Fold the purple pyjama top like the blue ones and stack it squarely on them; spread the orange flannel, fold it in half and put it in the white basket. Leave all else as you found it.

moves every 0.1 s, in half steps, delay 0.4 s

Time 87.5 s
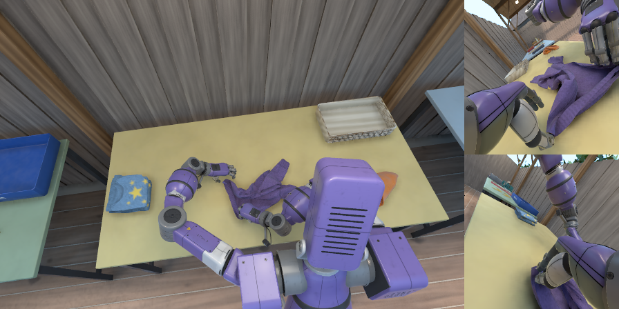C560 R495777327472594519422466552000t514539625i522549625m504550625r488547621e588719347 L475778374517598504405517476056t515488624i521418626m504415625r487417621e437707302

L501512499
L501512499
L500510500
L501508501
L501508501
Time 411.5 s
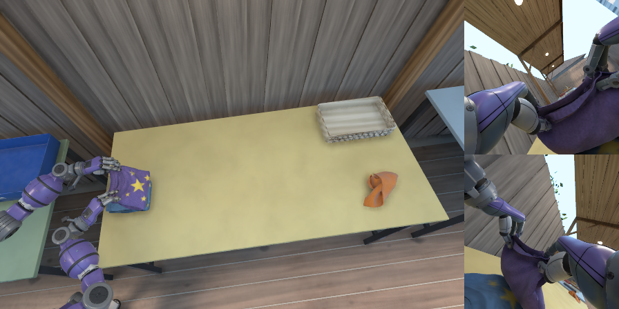C560 R354753342551565556544424548000t522562614i520582629m503543623r488568622e368738245 L352748376575565515437576487003t518467626i521449626m506450626r487453622e258733309

R483520497503500497500 L482520498501500496500
R483520497 L483520497500500497500
R482518498501500499500 L483518497500500497500
R487512498501500499500 L489512500
hold
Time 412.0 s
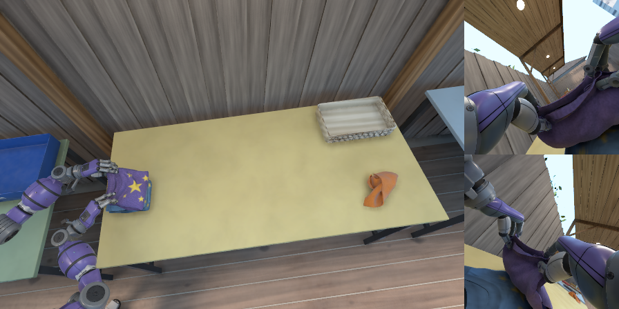C560 R349758341553562558542421546000t522562614i520582629m503543624r488568622e363741245 L347753376577562516439579488003t518467626i521449626m506450626r487453622e255737307

hold
hold
hold
hold
hold
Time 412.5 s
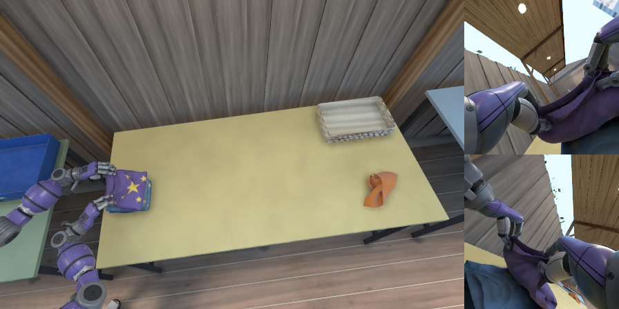C560 R346762341554560559540420545000t522562614i520582629m503543624r488568622e360743245 L344757375578560516441580488003t518467626i521448626m506450626r487453622e254738306

R496506501501500499500 L494508500500500497500
R490514501 L492514500
R486518500504500499500 L490518501500500497500
R489516500 L490516501501500496500
R489514500503500497500 L490518501501500496500
R486516500 L490518501
R486516500503500497500e486500505 L489516503500500497500
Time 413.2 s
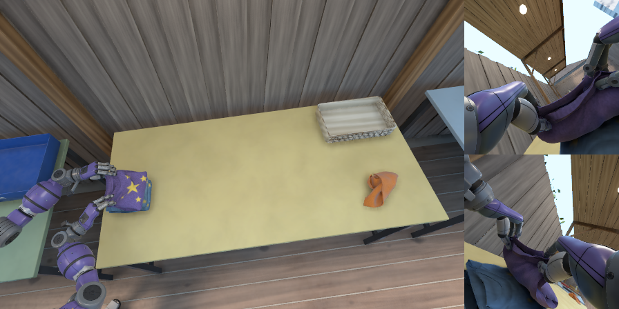C560 R345763341554560559540420544000t522562614i520582629m503543624r488568622e359743245 L343758375579559516442580488003t518467626i521448626m506450626r487453622e255739305

R489516500 L490516501501500496500
R490516501503502497500 L491518503
R489520500 L491520503500502497500
R489518500501502499500 L493518501500502497500
R492518500501502499500 L493518501
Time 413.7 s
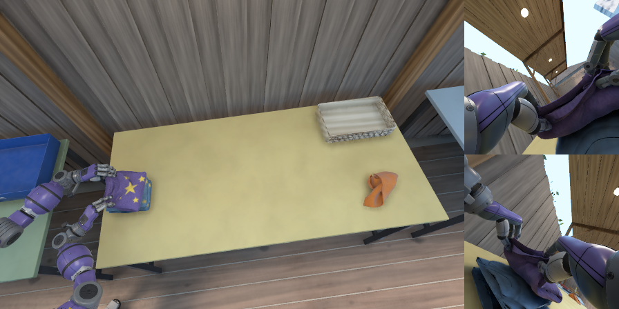C560 R341767341556557561538418542000t522562614i520582629m503543624r488568622e354745246 L340763376581557516444582489003t518467626i521448626m506450626r487453622e256739305

R492520500503502497500 L491520503500502497500
R492520500 L493518501500502497500
R494514500 L497510500
L499506501500500500500
Rr500499500 L500502503
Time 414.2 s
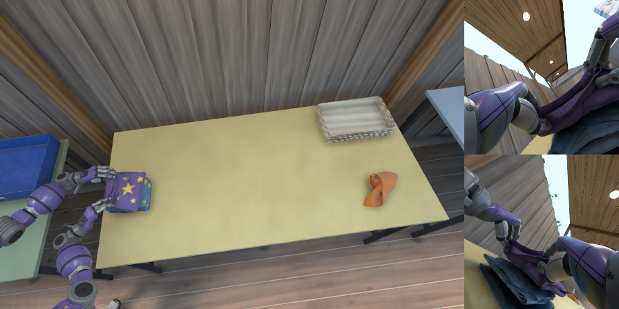C560 R339772341558554561537416540000t522562614i520582628m503544624r488568622e349746247 L338767376582554516447584490003t518467626i521448626m506450626r487453622e260737306

hold
hold
hold
hold
hold
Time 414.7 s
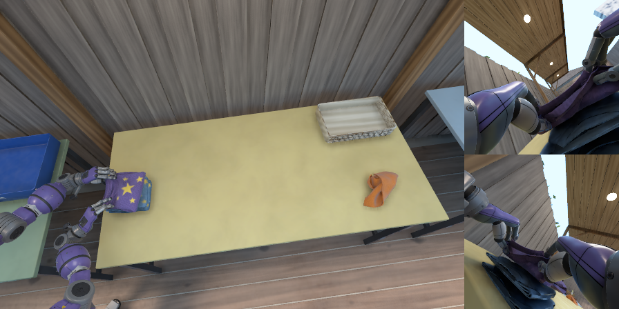C560 R338773341559552561536415538000t522563614i520583628m502547626r488568622e347746247 L337770376584553515448585490003t518467626i521448626m506450626r487453622e263733309

L501502504
hold
L501500501
hold
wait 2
R500506503t496500500i500496500m503493495r500501500 Lt501464483i498520490m499508495r500498500
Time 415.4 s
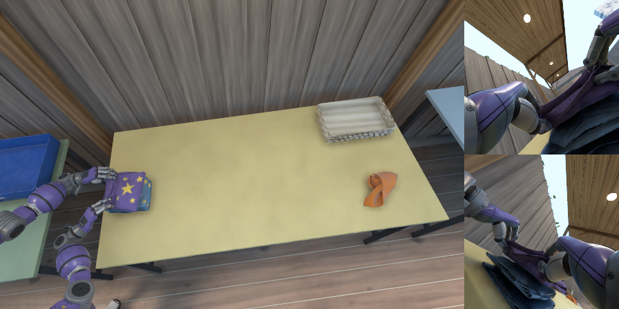C560 R338773341559552561536415538000t522563614i520583628m502547626r488567622e347746247 L337770376583553515448585490003t518467626i521448626m506450626r487453622e264731310

R500504503t494483507i501493499m501505499r500503500 Lt499482492i499504497m499497498r499489501
R500502503t493465510i501491497m501520500r500506500 Lt497504498i500488500m499484500r499477502
R500498503t492464510i501492497m500524500r500506500 Lt497513499i500483499m500479501r499479500
R501494501t492460507i500495497m501523500 L499500501t497515500i500484499m500482500r501486499
R503496500t493467503i500498499m501514500 Lt498512500i500488499m500491500r501495498
R504500499t494468502m500504500 Lt499506500i500496500m500499499
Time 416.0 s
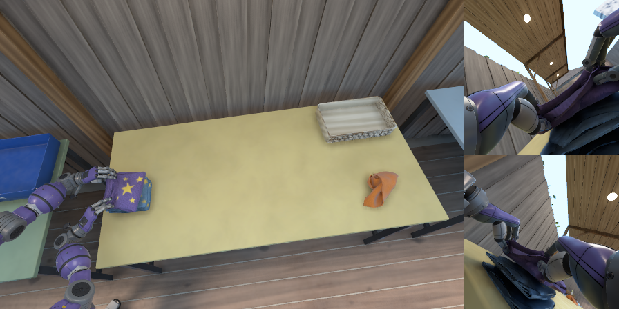C560 R338773341559553561536415539000t524562614i520581628m504548625r488568622e347746247 L337770376583553515448585490003t518465625i521447626m504448626r487450622e264732309

R504502499t494469501i500501500m500499500 Lt499505500
R504504499t494470501 L500502500i500502501
R503506497t494470500 Lt498505501i500501500
R504506496
R506506497t495473500
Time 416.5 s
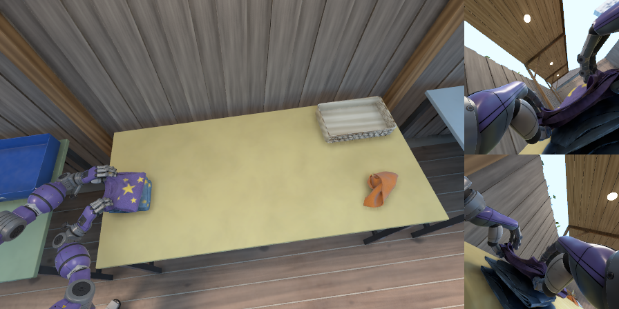C560 R338771342558553562536415538029t517530622i521572625m504576625r488574622e347745248 L337770376583553515448585490034t516476624i521427625m504427625r487429622e264731309

R504506499t496474500
R503506497
R503508497t496477500i500500501
Rt496479499
Rt496481499
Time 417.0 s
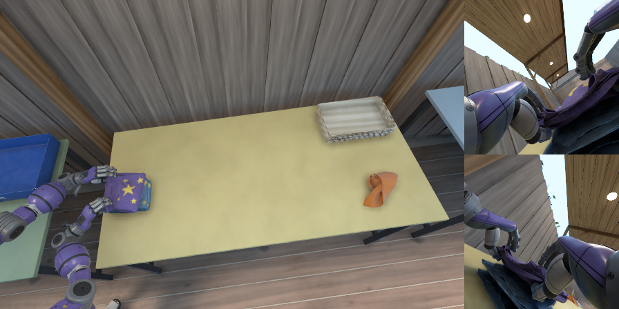C560 R338769342558553562536415538038t515520623i521573625m504573625r488574622e348745248 L337770376583553515448585490034t515477624i521429625m504429625r487429621e264732309

Rt497482499
Rt497484499 Lt498504501
Rt497485499
Rt497486499
Rt498488500
Rt498489500
R500508497t498490500 L497502500
R494506494500500500500t498491500 L492502500
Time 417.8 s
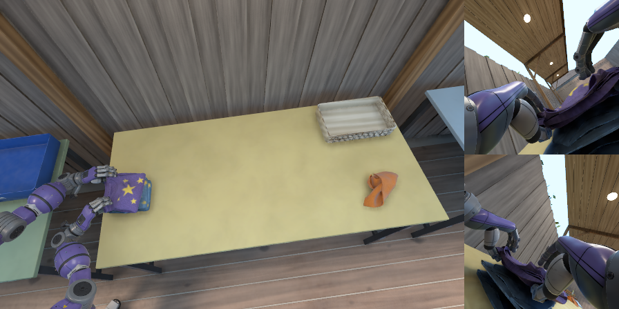C560 R338769342558553562536415538040t515519623i521573626m504573625r488574622e349745248 L337770376583553515448585490034t515477625i521429625m504429625r487429621e264732309

R486504491t498491500 L484500498t498504500
R482502490t499492501 L479498498
R480502491t500494501 L479498495
R480502491 L479500495
R480500491t501496501 L480500497t500502500
R482498493t501498501e493498504 L480498497
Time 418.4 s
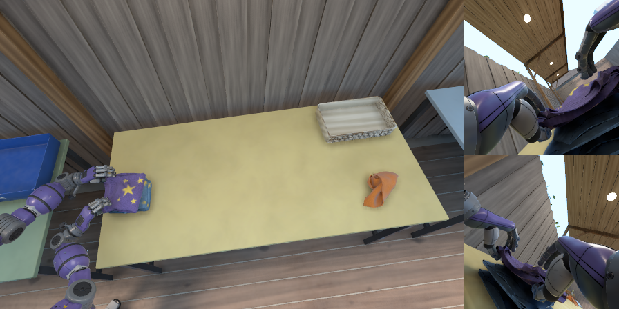C560 R336769341558553562536415538039t514519622i521573626m504573625r488574622e348745247 L335769376583553515448585490034t514478625i521429625m504429625r487429621e261735308

R482498493t501501501e491498505 L480498497t501499500
R482498493t501504501 L480498497t502497500
R482498493t501505501 L482498495
R482496493 L480496497
R483498494t500502500 L483498497
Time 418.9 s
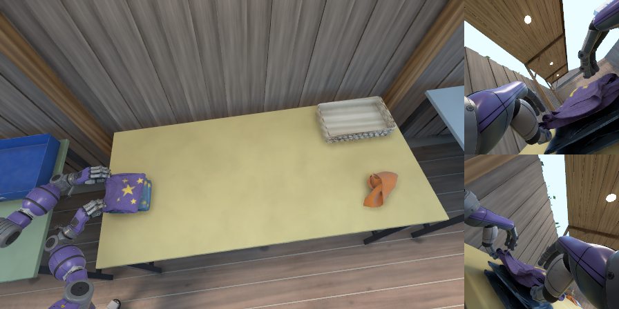C560 R331769339558553562536415538043t514515623i521573626m504573625r488574622e346746247 L329769375583553515448585490037t513480625i521429625m504429625r487429621e254739305

R489500497 L490500498
hold
hold
hold
hold
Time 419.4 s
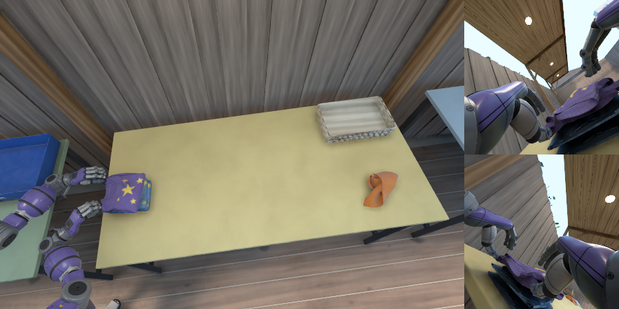C560 R326768337558553562537415538038t515520624i521573626m504573625r488574622e343747247 L324768374583553515448585490034t515478625i521429625m504429625r487429621e249742303

hold
L501500499
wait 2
R499498499499500501500 L497498500
R492482494493498507500 L489482497498496510500e455510488
R485466487486494511500 L480464494497492520500
R480456485483492514500 L478456488495492521500
R482458484483494517500 L479454490494490523500
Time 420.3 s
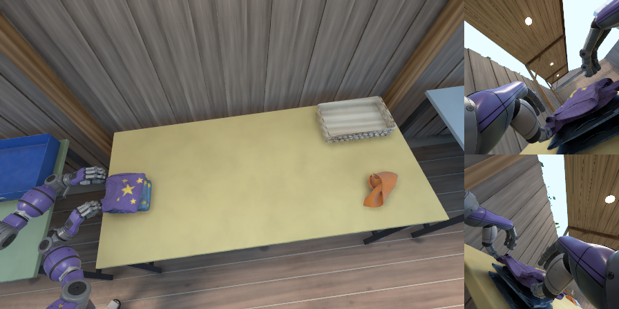C560 R326768337558553561537415538038t515521624i521573626m504573625r488574622e343747247 L324768374583553515448585490034t515478625i521429625m504429625r487429621e249742303

R495462486480494517500e524492502 L492456491492490524500
R507466487478492515500 L504460490492492524500
R514468486480492514500 L510462490491492525500
R514470486480492517500 L510462490491492525500
R514470486480492517500 L509462489491492525500
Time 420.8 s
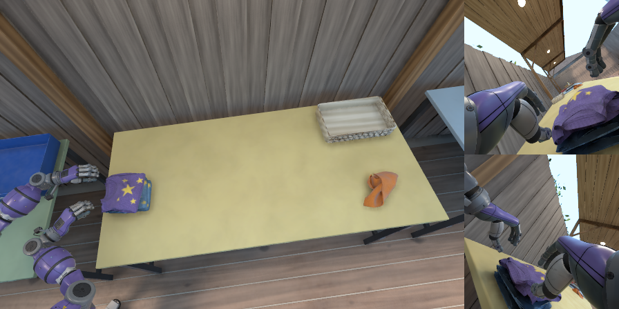C560 R322759333548568556544427552038t515521624i521573626m504573625r488574622e347746247 L319759373571568518434573483034t515478625i521429625m504429625r487429621e232742300

R513468488478494515500 L510462490491492525500
R513468488478494515500 L509462492491490525500e495440532
R514470486478492515500 L509464492488490525500e506448530
R521476488479492512500 L514468492488490525500
R530482491479492512500e527484505 L521472491488490525500
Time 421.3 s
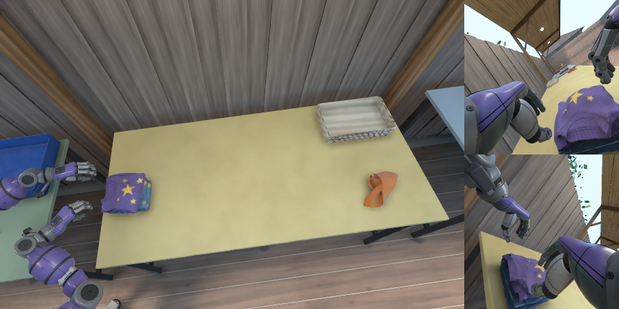C560 R325751329532584544549445568038t515521624i521573626m504573625r488574622e355744246 L321750370551584518420554472034t515478625i521429625m504429625r487429621e221727308

R533484494479490512500 L523474492488490525500
R533484494479490512500 L524476491485492525500
R534484492479492512500 L523474492485492525500
R533484494479492512500 L521476491488490525500
R533484494479490512500e528474506 L521476491488490525500
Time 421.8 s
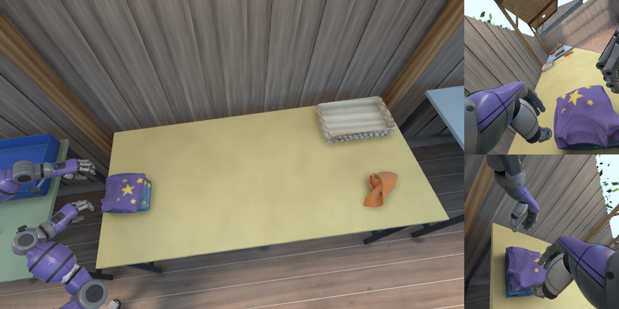C560 R330745326518594528549467580038t515521624i521573626m504573625r488574622e360741247 L324742367528595512413531461034t515478625i521429625m504429625r487429621e224715316

R531486492480492511500e537466506 L521478491490492524500
R520490495489496505500e527476505 L514486495494496514500
R507498499496498501500
hold
L500498500500500500500
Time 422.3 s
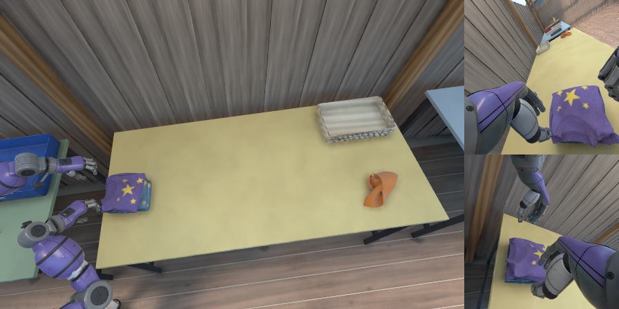C560 R338741323505599510544489589038t515521624i521573626m504573625r488574622e366737248 L329735364504600502413505451034t515478625i521429625m504429625r487429621e238708322

hold
R500500500
Lt515493500i501489501m500495502r500499500
Lt539475492i502467497m500478504r499487502
Lt551455477i504446486m500444496r498461499
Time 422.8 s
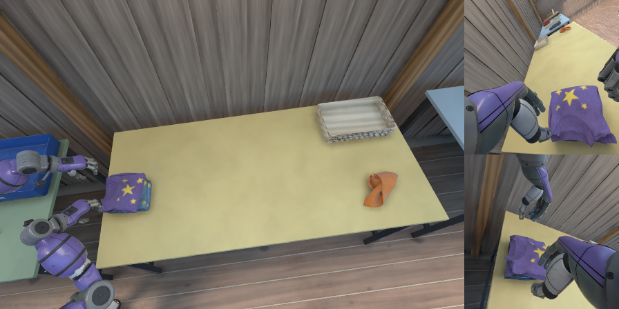C560 R340740322503600506543493590038t515521624i521573626m504573625r488574622e370734249 L330734364500600500414500450034t515478625i521429625m504429625r487429621e243705323

Lt538441461i505443474m500429480r496443488
Lt504439454i503463478m500446477r496443476
Lt486458468i502482485m500472479r497464478
Lt487480485i501492492m500490490r499484486
Lt495493494m500495494r500495494
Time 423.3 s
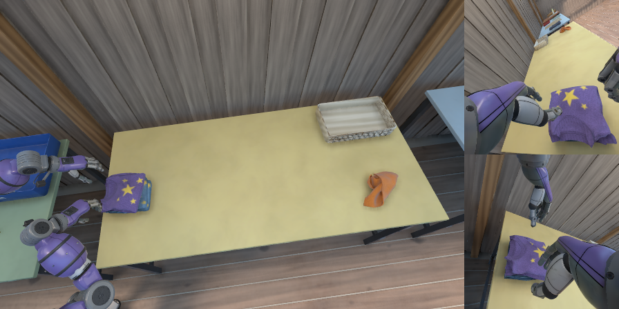C560 R340740322503600506543493590038t515521624i521573626m504573625r488574622e370734249 L330734364500600500414500450046t568438606i525377614m504376624r485392621e243705323

L501506499501500499500t498498500r500498497
L514526492504506490500
L529550484509512480500
L536560479512514475500
L537564481513516473500
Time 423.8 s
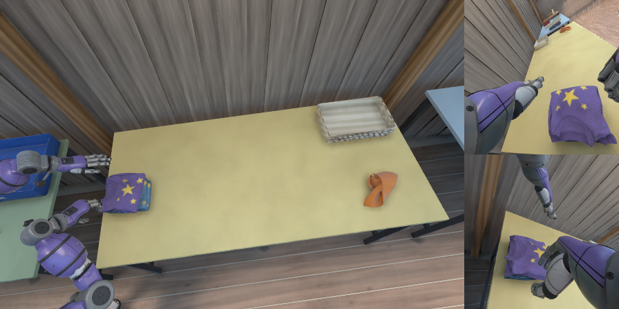C560 R340740322503600506543493590038t515521624i521573626m504573625r488574622e370734249 L330734364500600500414500450029t558396573i527357597m504347603r482356599e243705323

L537562481512516475500
L536562479510514476500
L534564481509514478500
L533562485507514479500
L531558486506512480500e513530485
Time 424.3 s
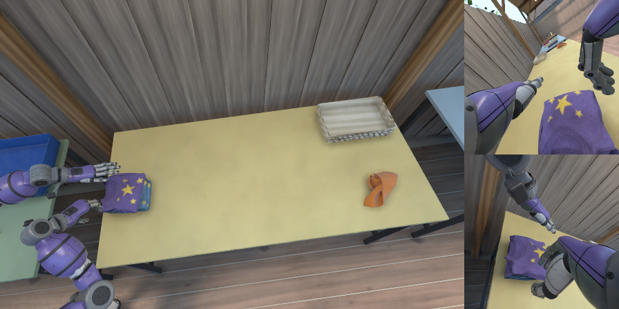C560 R340740322503600506543493590038t515521624i521573626m504573625r488574622e370734249 L339748360520598508410521461029t555396574i527357597m504347602r482355597e240716319

L530558485505512482500
L531558486506512483500
L530560488505510485500
L519546493503506489500
L507532496501504496500
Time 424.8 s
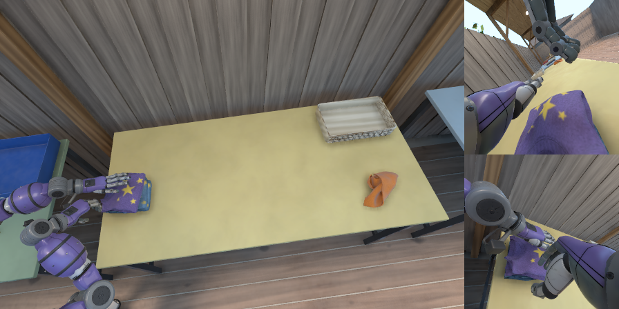C560 R340740322503600506543493590038t515521624i521573626m504573625r488574622e370734249 L349764355540591511412541475029t555396574i527357597m504347602r482355597e241727314

L501524499
L501526499500502500500
L501526499
L501524499
L501520499
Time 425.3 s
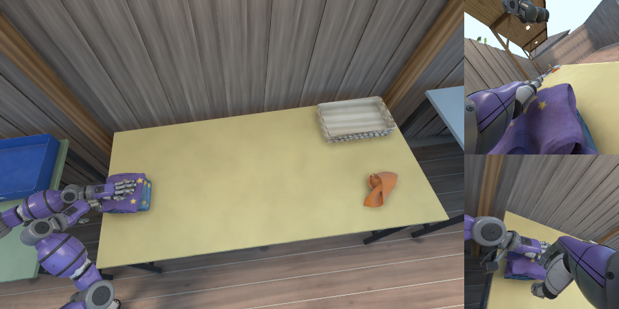C560 R340740322503600506543493590038t515521624i521573626m504573625r488574622e370734248 L354776353549587510415550482029t555396574i527357597m504347602r482355597e247734309

L500512500
L500510500501502501500
L500510500
L500510500500500500500
L500510500
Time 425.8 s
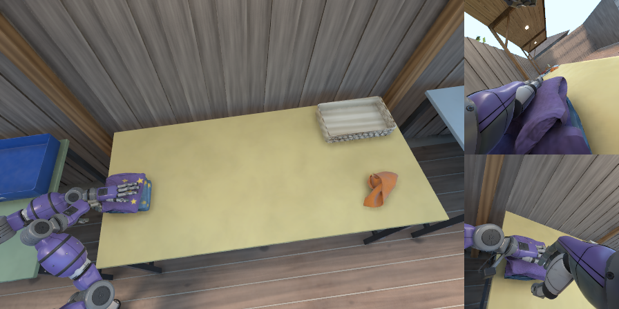C560 R340740322503600506543493590038t515521624i521573626m504573625r488574622e370734248 L354782353549586510415550482029t555396574i527357597m504347602r482355597e250738306

hold
hold
hold
hold
L500504500i500501500
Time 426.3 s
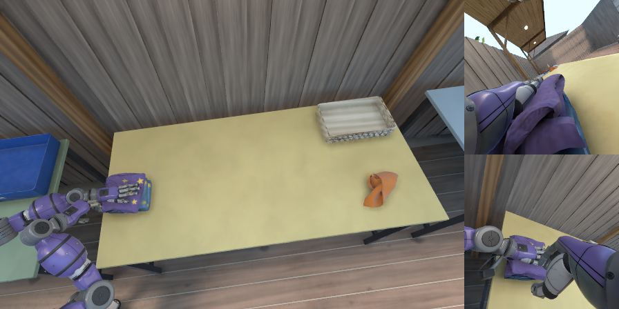C560 R340740322503600506543493590038t515521624i521573626m504573625r488574622e370734248 L354784353549587510415550483030t555396574i527356597m504347602r482355597e251739305

L500508500
L500510500
L500508500500500503500
L500506500
Li500501501
Li500501502
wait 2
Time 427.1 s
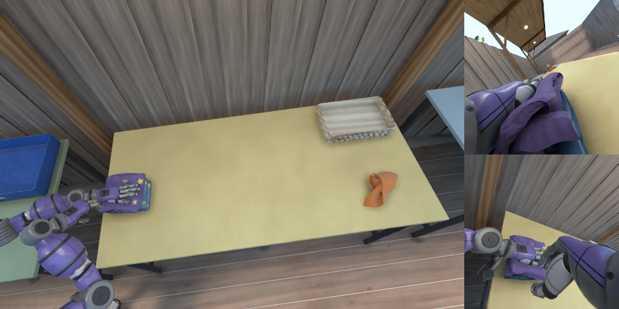C560 R340740322503600506543493590038t515521624i521573626m504573625r488574622e370734248 L354786352549587509415550483029t555396574i527356596m504347602r482355597e252740304

Lt501501500i499501502
hold
L503502503
L506504506t501501501i500502502
L506504506
